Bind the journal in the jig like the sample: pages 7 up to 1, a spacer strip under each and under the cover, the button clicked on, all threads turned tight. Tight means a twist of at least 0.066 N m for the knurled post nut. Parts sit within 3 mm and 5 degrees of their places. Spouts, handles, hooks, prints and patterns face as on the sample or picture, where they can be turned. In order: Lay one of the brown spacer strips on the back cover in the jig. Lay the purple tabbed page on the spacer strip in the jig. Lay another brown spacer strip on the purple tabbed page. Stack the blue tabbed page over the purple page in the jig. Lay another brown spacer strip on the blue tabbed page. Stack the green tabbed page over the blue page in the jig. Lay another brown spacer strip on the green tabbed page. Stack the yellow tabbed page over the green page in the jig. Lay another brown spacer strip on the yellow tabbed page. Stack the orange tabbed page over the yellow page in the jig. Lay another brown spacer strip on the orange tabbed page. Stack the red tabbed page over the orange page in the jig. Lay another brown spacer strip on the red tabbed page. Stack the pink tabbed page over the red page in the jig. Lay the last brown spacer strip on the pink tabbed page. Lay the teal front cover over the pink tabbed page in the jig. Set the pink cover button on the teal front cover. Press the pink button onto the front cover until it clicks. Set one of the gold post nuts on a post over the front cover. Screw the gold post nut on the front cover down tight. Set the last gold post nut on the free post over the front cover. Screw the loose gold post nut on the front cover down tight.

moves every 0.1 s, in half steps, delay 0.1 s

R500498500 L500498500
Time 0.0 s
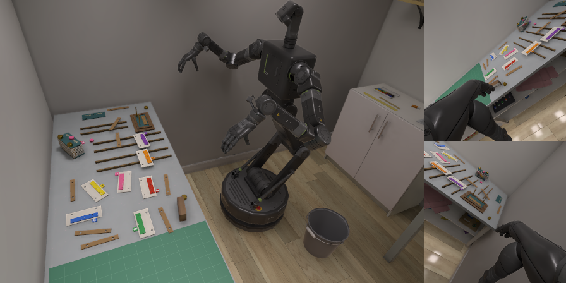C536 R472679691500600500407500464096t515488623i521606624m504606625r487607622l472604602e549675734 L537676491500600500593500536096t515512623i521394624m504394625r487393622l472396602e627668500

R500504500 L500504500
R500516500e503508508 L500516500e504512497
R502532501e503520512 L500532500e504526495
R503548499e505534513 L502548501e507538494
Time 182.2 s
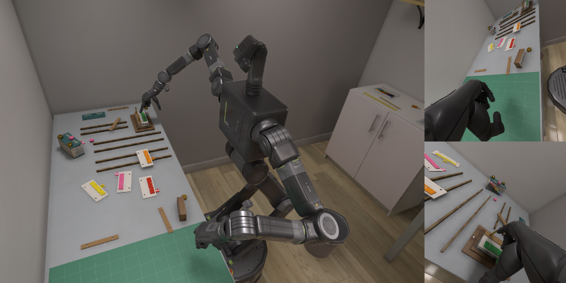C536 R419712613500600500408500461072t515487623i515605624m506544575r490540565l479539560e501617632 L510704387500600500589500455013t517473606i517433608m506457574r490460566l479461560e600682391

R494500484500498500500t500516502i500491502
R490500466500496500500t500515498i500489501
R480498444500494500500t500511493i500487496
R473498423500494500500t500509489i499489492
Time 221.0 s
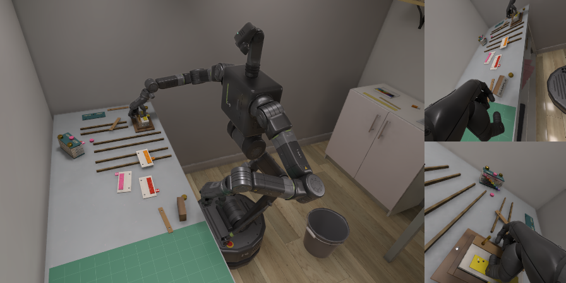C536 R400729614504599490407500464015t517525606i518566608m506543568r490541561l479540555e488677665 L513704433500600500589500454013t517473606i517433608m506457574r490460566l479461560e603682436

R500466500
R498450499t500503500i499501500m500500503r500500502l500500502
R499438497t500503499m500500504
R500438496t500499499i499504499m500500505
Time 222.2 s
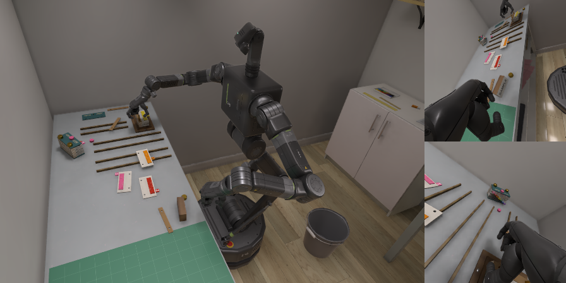C536 R408715587502600493407500462036t515512611i515582612m506543574r490541566l478539559e480683655 L513704433501600500589500454013t517473606i517433608m506457574r490460566l479461560e603682436

R538498374505496503500
R537500376
R537500376504498502500
R534504381505498504500
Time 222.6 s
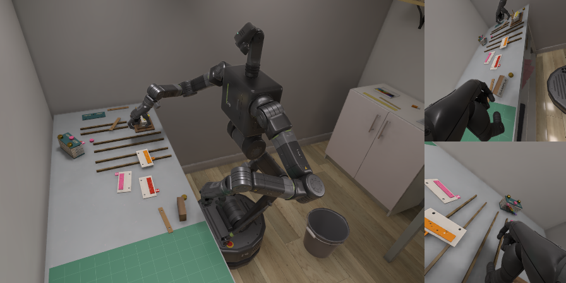C536 R415715561501600496408499460036t515512611i515582612m506543574r490541566l479539560e472692636 L513704432501600500589500454013t517473606i517433608m506457574r490460566l479461560e603682436

R531516397505496504500
R525528419
R515530450
R509528471500500500500
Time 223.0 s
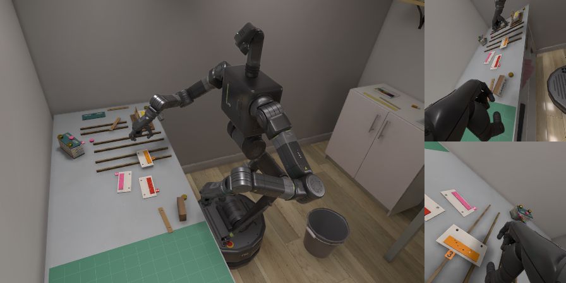C536 R421718542499600499409498458036t515512611i515582612m506543574r490541566l479539560e470697622 L513704432501600500589500454013t517473606i517433608m506457574r490460566l479461560e603682436

R505522489
R501516498
R499508502
R499506502
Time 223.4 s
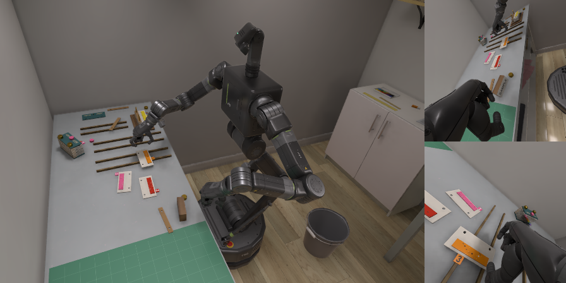C536 R422723539499600499409498459036t515512611i515582612m506543574r490541566l479539560e471699620 L513704432500600500589500454013t517473606i517433608m506457574r490460566l479461560e603682436

hold
hold
hold
hold
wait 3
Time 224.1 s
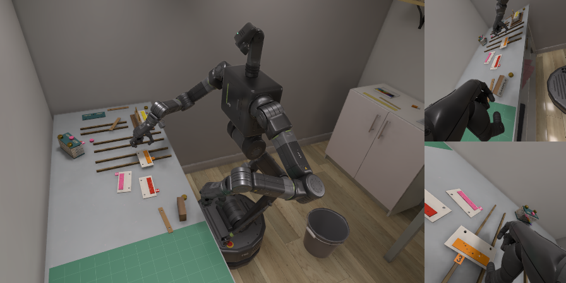C536 R422723539499600499409498458036t515512611i515582612m506543574r490541566l479539560e471699621 L513704432500600500589500454013t517473606i517433608m506457574r490460566l479461560e603682436

R498498504
hold
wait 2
R502500496t500497505i500503505
R506500487
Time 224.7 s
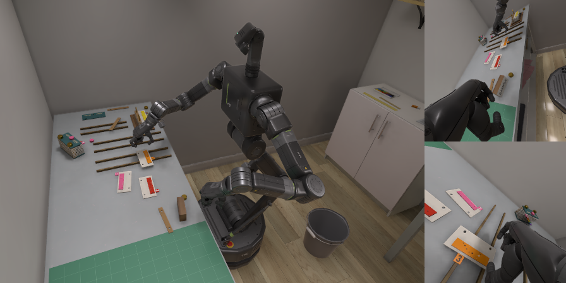C536 R422723539499600499409498458037t515511613i515583614m506543574r490541566l479539560e471699621 L513704432500600500589500454013t517473606i517433608m506457574r490460566l479461560e603682436

R511504477i500502503
R513510468
R511520472
R509528482
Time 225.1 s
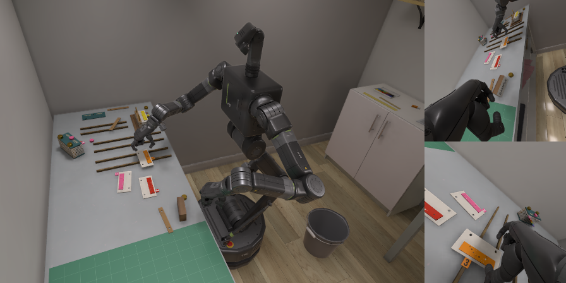C536 R424725533498600499409498458040t515509616i515585617m506543574r490541566l479539560e472700616 L513704432500600500589500454013t517473606i517433608m506457574r490460566l479461560e603682436

R505536494500498500500
R501538498
R499534502
R499528502
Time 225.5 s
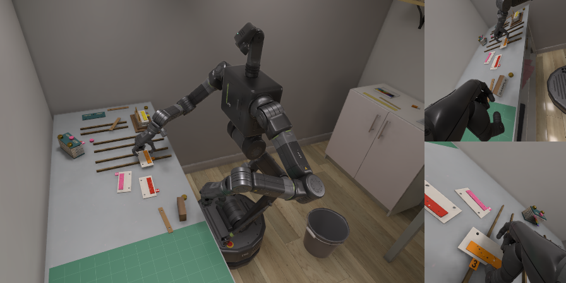C536 R425733532499600499409498458040t515509616i515585617m506543574r490541566l479539560e474703615 L513704432500600500589500454013t517473606i517433608m506457574r490460566l479461560e603682436

R499520502
R499512502
R501506503
hold
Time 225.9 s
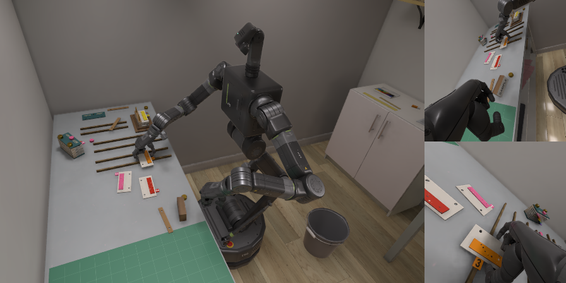C536 R425736532498600499409498458040t515509616i515585617m506543574r490541566l479539560e475704616 L513704432500600500589500454013t517473606i517433608m506457574r490460566l479461560e603682436

R499500502
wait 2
R499504502t500503496i500498498r500499500
R499510502t500504500i500496500m500500499r500500499l500500499
R499510502t500501497i500498497m500501500r499500500l500499500
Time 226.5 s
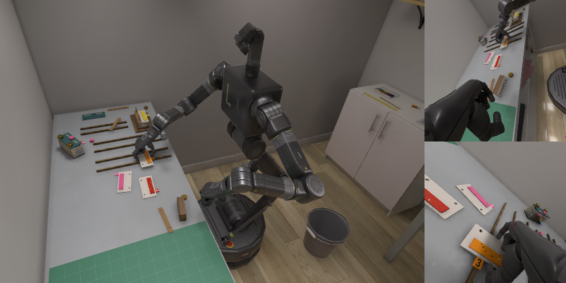C536 R425737532498600499409498458037t515511614i515583616m506543574r490540566l479539560e476704616 L513704432500600500589500454013t517473606i517433608m506457574r490460566l479461560e603682436

Rt500501500i500499500
R500496500t501504499i501496499m500500498r500500499l500500498
R500490500t501505500m500500497r500500497l501500497e493494501
R499478502t500505499i501495499m500500497e488490501
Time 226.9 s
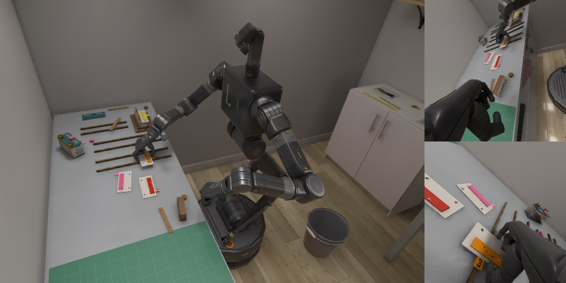C536 R425736532498600499409498458034t515513614i515580615m506544572r490540564l479539558e475703616 L513704432500600500589500454013t517473606i517433608m506457574r490460566l479461560e603682436

R498468504m500500497r500500497l501501497
R499462502m500500497r500500497l501500497
R500462500m500500497l500500498
R500472500t500496498i499504498m500500505r500500505l500500504
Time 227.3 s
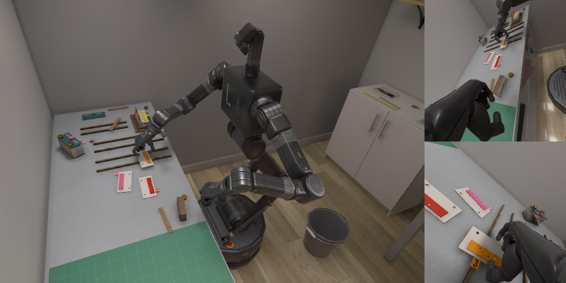C536 R425730532498600499409498458030t515516613i516578614m506544568r490540561l479539555e473702616 L513704432500600500589500454013t517473606i517433608m506457574r490460566l479461560e603682436

R499482502t500498499i499502499m500500505r500500505
R499492502t500501499i500498499m500500501r500501501l500501501
Rt500498499i500501499m500500502r500500501l500500501
R499498502t500498499
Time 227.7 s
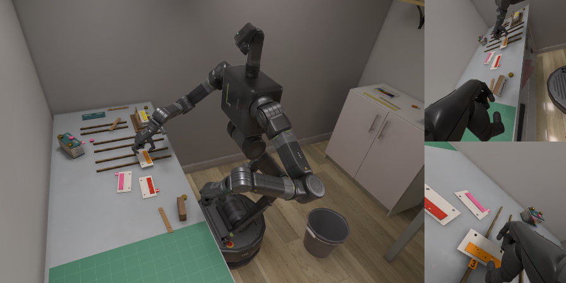C536 R425727532498600499409498458031t515515612i515578613m506544572r490541564l479540558e472701615 L513704432500600500589500454013t517473606i517433608m506457574r490460566l479461560e603682436

hold
Rr500500501l500500501
R499498502
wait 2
R498504499500498500500t500498502i500502502
R495508496500494500500t500496505i500504505
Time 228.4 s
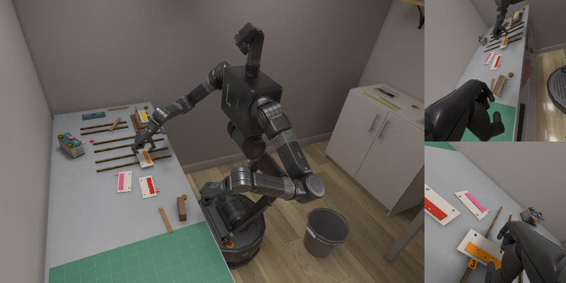C536 R425727532498600499409498458035t515512611i515581612m506544574r490540566l479539560e472701615 L513704432500600500589500454013t517473606i517433608m506457574r490460566l479461560e603682436

R497518496t500497505
R498524499
R501530503
R501530503
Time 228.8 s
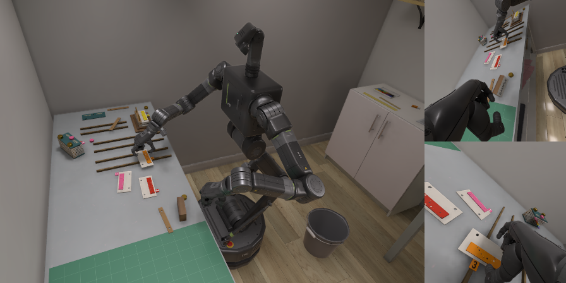C536 R424731531498600499411498455041t515509616i515585617m506544574r490540566l479539560e473702615 L513704432500600500589500454013t517473606i517433608m506457574r490460566l479461560e603682436

R499522502
R499514502
hold
hold
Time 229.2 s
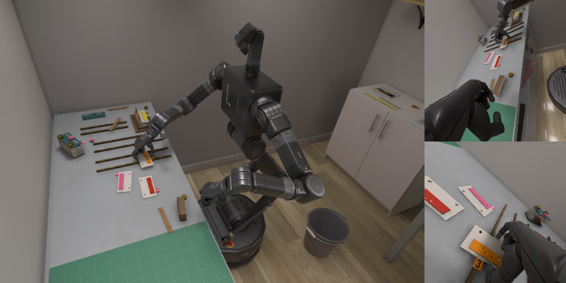C536 R424736531498600499411498455040t515509616i515585617m506544574r490540566l479539560e474703616 L513704432500600500589500454013t517473606i517433608m506457574r490460566l479461560e603682436

hold
R499506502t500502496i500497496
R499510502t500502500i500497500
R499510502t500506499i500494499m500500497r500500497l500500498
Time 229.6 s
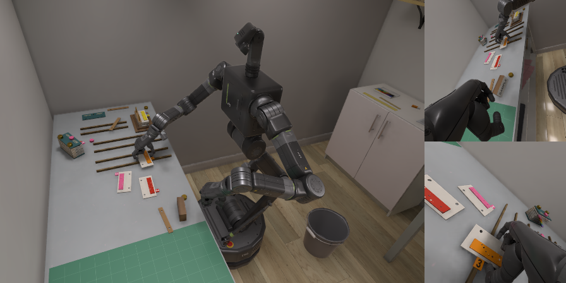C536 R424737532498600499411498455038t515511614i515583615m506544574r490540566l479539560e475703616 L513704432500600500589500454013t517473606i517433608m506457574r490460566l479461560e603682436

Rt500501499i500499500m499500500r499500500l501500500
R499498502t500504498i500496498m500500499r500500499l500500499
R500490500t501505499i501495499m500500497r500501498l500500498
R499478502r500500497l501500497
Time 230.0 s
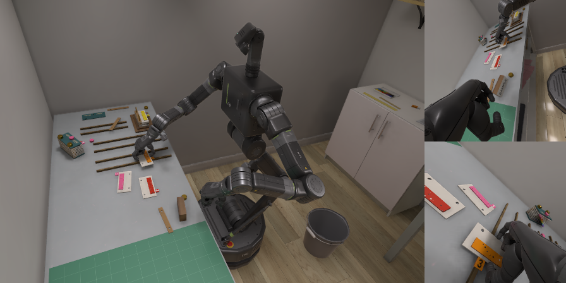C536 R424736532498600499411498455034t515513613i515580614m506544572r490540564l478539558e475703616 L513704432500600500589500454013t517473606i517433608m506457574r490460566l479461560e603682436

R499468502t500503500m500500497r500500497
R499462502i500499499m500500497r500500497l501501498
R500462500m500500497l500500498
R499470502t500496499i499504500m500500505r500500505l500500504
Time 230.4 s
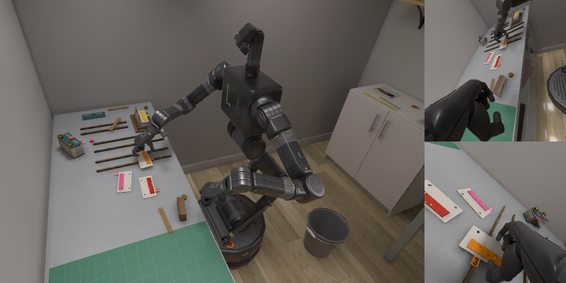C536 R424730531498600499411498455029t515516613i516577613m506544568r490541561l479540555e473702615 L513704432500600500589500454013t517473606i517433608m506457574r490460566l479461560e603682436

R499482502t500500498i500501499m500500505r500500504l500499503
R499490502t500498499i500502500m500500505r500500504l500500504
Rt500498498i500502498m500500502r500500502
hold
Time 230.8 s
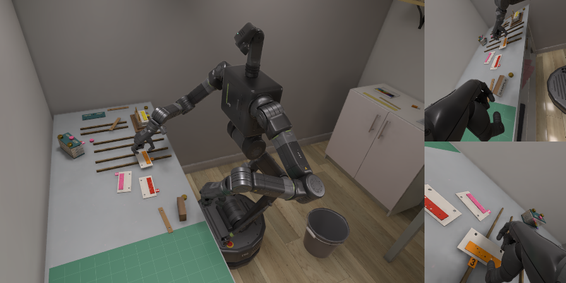C536 R424727531498600499411498455033t515514612i515580613m506544574r490540566l479539559e472701615 L513704432500600500589500454013t517473606i517433608m506457574r490460566l479461560e603682436

hold
R499496502
R499492502
R498490504
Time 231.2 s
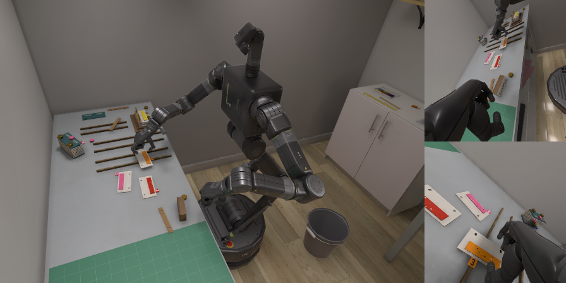C536 R424727531498600499411498455035t515512611i515581612m506543574r490540566l479539560e472701615 L513704432500600500589500454013t517473606i517433608m506457574r490460566l479461560e603682436

hold
hold
hold
R496502498t500496507i500505508
R494506495t500496508
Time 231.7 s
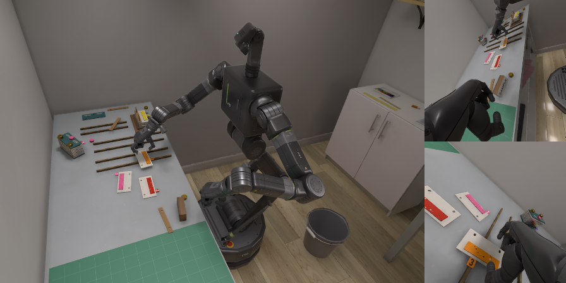C536 R424726532498600499411498455035t515512611i515582612m506543574r490540566l479539560e472701615 L513704432500600500589500454013t517473606i517433608m506457574r490460566l479461560e603682436

R494514495i500504506
R496520498
R499530502t500499501
R499532502
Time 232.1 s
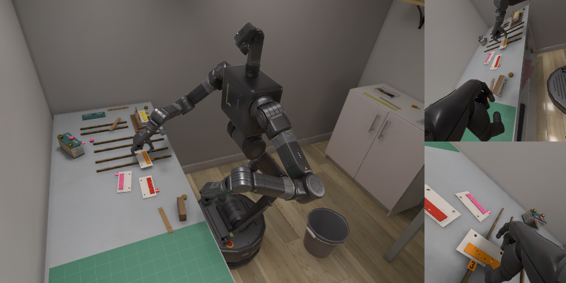C536 R423729531499600500411498455042t515508619i515587620m506543574r490540566l479539560e473702614 L513704432500600500589500454013t517473606i517433608m506457574r490460566l479461560e603682436

R499530502
R499526502t500499500
R499518502
R499510502
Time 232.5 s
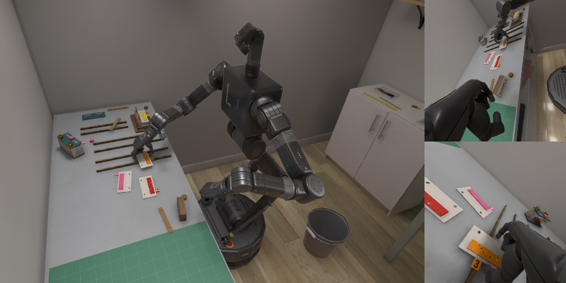C536 R423735531499600499411498455043t515507619i515587620m506543574r490540566l479539560e474703615 L513704432500600500589500454013t517473606i517433608m506457574r490460566l479461560e603682436

hold
hold
hold
R499506502t500504494i500495493
R499512502t500505492
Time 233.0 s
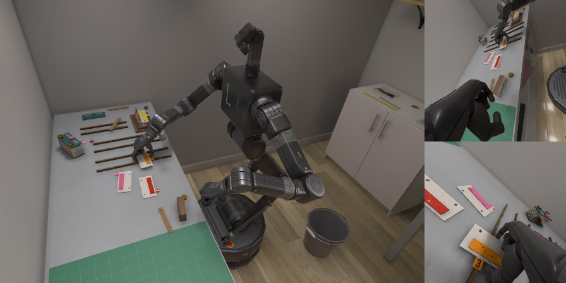C536 R423736531498600499411498455043t515507619i515587620m506543574r490540566l479539560e475703615 L513704432500600500589500454013t517473606i517433608m506457574r490460566l479461560e603682436

Rt500505492i500496492
Rt500501502i500498502r500500499
R500494500t500503505i501495504m500500497r500500497l500500498
R500488500
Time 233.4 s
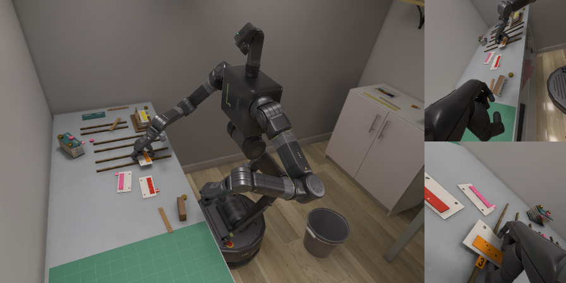C536 R423738531498600499411498455038t515510614i515584614m506543574r490540566l479539560e475704615 L513704432500600500589500454013t517473606i517433608m506457574r490460566l479461560e603682436

R499478502t500506498i501493497m500500497r500500497l501500497
R499468502m500500497r500500497
R499462502t500505497i500496497m500500497r500500497l501501498
R499462502m500500497r500500497l500500498
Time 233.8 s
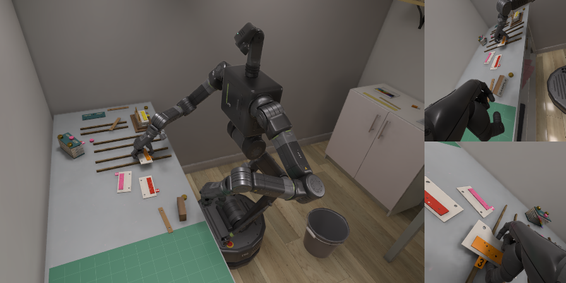C536 R423733531498600499411498455030t515515614i516577613m506544570r490540562l479539556e473702614 L513704432500600500589500454013t517473606i517433608m506457574r490460566l479461560e603682436

R499472502m500500497r500500497l500500498
R499482502m500500497r500501498l500500498
Rt500496499i500504500m500500507r500500506l500499505
Rt500499499i500501499m500500507r500500506l500500505
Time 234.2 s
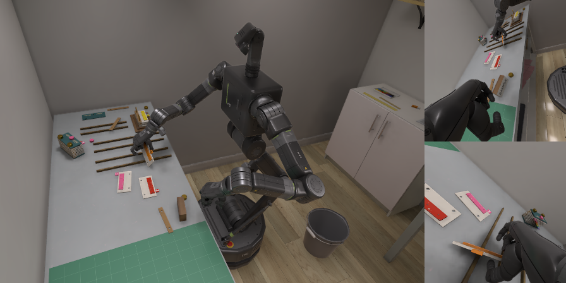C536 R423728531498600499411498455029t515516613i516577613m506544566r491540559l479540554e472701614 L513704432500600500589500454013t517473606i517433608m506457574r490460566l479461560e603682436

Rt500497497i500503498m500500507r499500506l500500505
Rt500501499i500499500m500500501r500500501l500500501
R499498502t500499498i500501499m500500501r500500501l500500501
hold
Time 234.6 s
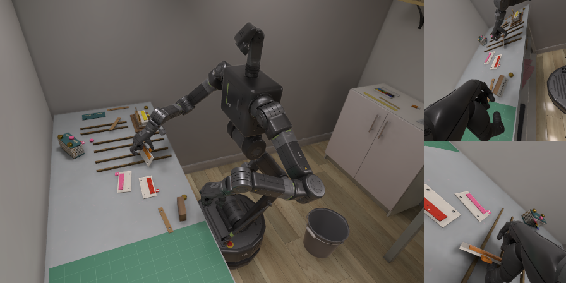C536 R423728531498600499411498455032t515514611i516579612m506543574r490540565l478539559e472701614 L513704432500600500589500454013t517473606i517433608m506457574r490460566l479461560e603682436

hold
R499500502
hold
R501502503
R503502504
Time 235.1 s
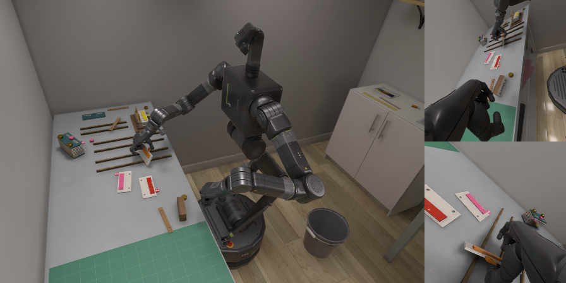C536 R423728531498600499411498455033t515513610i516580611m506543574r490540566l478539560e472701614 L513704432500600500589500454013t517473606i517433608m506457574r490460566l479461560e603682436

R506506505
R510510507
R512514508
R512516508
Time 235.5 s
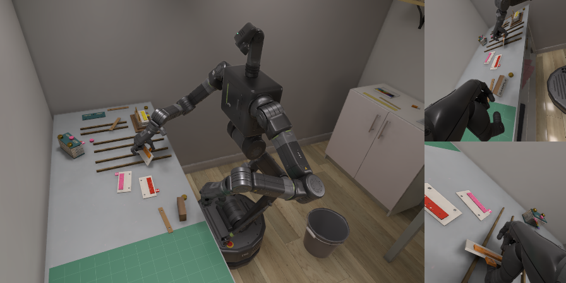C536 R425730531498600499411498455033t515513610i516580611m506543574r490540566l478539560e474702615 L513704432500600500589500454013t517473606i517433608m506457574r490460566l479461560e603682436

R510518507
R510520507
R508518506
R505516504
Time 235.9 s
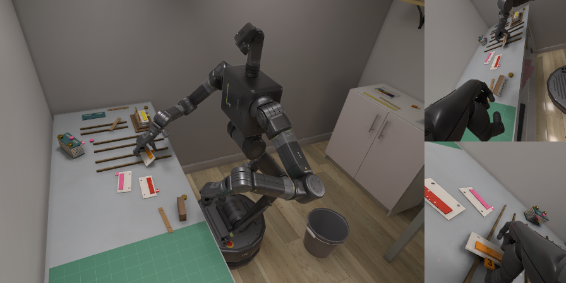C536 R427734533499600499411498455033t515513610i516580611m506543574r490540566l478539560e476704617 L513704432500600500589500454013t517473606i517433608m506457574r490460566l479461560e603682436

R503512504
R501510503t500498502i499502502
R501504503t500497504i500504505
R503500504t500498502i500502502
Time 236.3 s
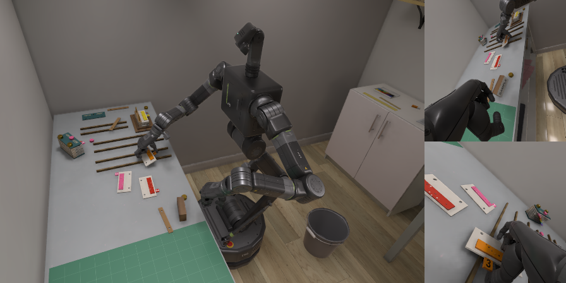C536 R428736533498600499411498455035t515512611i515581612m506543574r490540566l478539560e477705617 L513704432500600500589500454013t517473606i517433608m506457574r490460566l479461560e603682436

Rt500495508i500505507
R503498504t500498504i500501502
R503498504t500496507i500505509
R503498504t500497505i500502504
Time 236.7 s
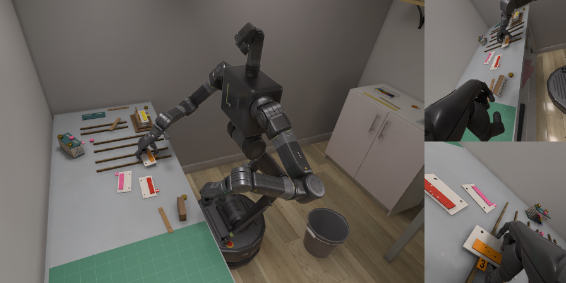C536 R428736533498600499411498455041t515508618i515586618m506543574r490540566l478539560e477705618 L513704432500600500589500454013t517473606i517433608m506457574r490460566l479461560e603682436

R501498503t500495505i500506505
R501498503t501495503i500504502
R501498503t502497502i500504502
Rt501497501
